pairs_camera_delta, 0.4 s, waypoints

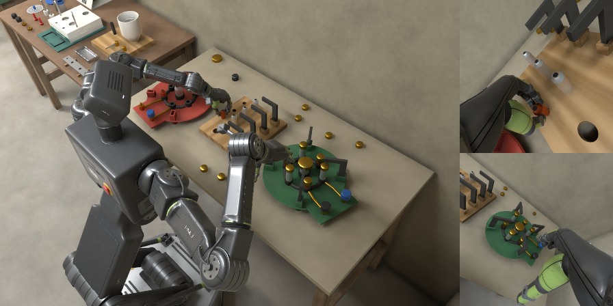R 113 42 1179, 6 64 76, 72 -55 41, 96, tips 15 -12 123, 21 106 124, 4 106 125, -13 107 122, -28 104 102. L -31 -176 1743, 6 65 76, -89 38 -26, 15, tips 15 -31 124, 24 -62 125, 6 -61 125, -10 -41 57, -21 -41 52. Base. Camera 2082, -6 -65 -76

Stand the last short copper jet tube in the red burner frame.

R: position x=+0 y=+0 z=+0 rotation rx=-0.4 ry=-0.4 rz=-0.4 | L: position x=-30 y=-45 z=-32 rotation rx=+0.1 ry=-0.1 rz=+0.0 grip=-15 thumb thumb_x=+3 thumb_y=-24 thumb_z=-9 index index_x=-2 index_y=+13 index_z=-5 middle middle_x=+0 middle_y=+11 middle_z=-5 ring ring_x=+0 ring_y=-1 ring_z=-2 little little_x=+0 little_y=+0 little_z=+0 | base forward=+0 left=+0 turn_left=+0.0
